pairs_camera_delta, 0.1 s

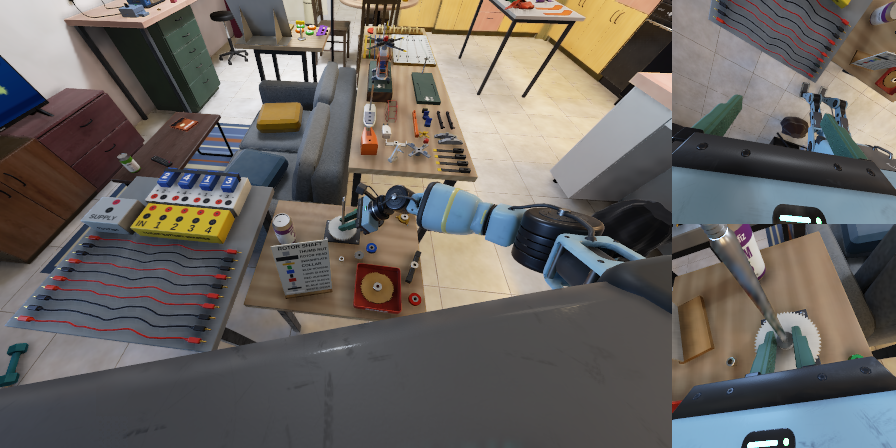R 24 -1 731, -74 31 60, 13 -81 57, 23. L -458 29 154, 0 58 82, 99 -13 10, 110. Base. Head -9 55. Camera 653, 0 -57 -82

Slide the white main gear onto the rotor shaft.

R: position x=+0 y=+1 z=+0 rotation rx=+0.0 ry=+0.1 rz=-0.7 grip=+21 | L: position x=+0 y=+0 z=+0 | base forward=+0 left=+0 turn_left=+0.0
